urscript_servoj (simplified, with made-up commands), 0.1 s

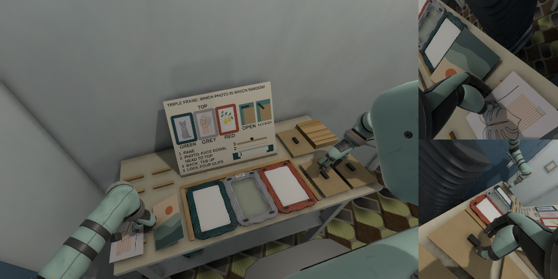R joints 33 84 -42 111 134 -68 -52, 378 -296 62, 0 1 -100, -1 100 1, 30, tips 13 18 104, 17 61 105, 3 61 105. L joints 22 74 -28 112 100 -95 -27, 380 398 17, 5 57 -82, -2 82 56, 7, tips 12 -32 104, 18 -52 105, 3 -51 105. Torso joints 250. Base. Camera 82 198 659, 69 -14 -71, -27 -96 -7
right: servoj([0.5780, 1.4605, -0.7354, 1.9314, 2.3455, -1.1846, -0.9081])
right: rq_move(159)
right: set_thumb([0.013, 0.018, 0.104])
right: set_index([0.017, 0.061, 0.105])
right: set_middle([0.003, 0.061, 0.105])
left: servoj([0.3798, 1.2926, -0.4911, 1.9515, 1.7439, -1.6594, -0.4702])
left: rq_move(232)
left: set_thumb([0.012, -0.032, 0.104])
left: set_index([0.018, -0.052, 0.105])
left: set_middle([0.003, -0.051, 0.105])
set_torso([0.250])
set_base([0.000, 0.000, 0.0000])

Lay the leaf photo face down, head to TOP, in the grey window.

right: servoj([0.5777, 1.4610, -0.7351, 1.9323, 2.3454, -1.1841, -0.9079])
right: set_middle([0.003, 0.060, 0.105])
left: servoj([0.4203, 1.2863, -0.5439, 1.9710, 1.6951, -1.7174, -0.3834])
left: rq_move(248)
left: set_thumb([0.013, -0.036, 0.103])
left: set_index([0.018, -0.050, 0.104])
set_base([0.000, 0.000, -0.0003])
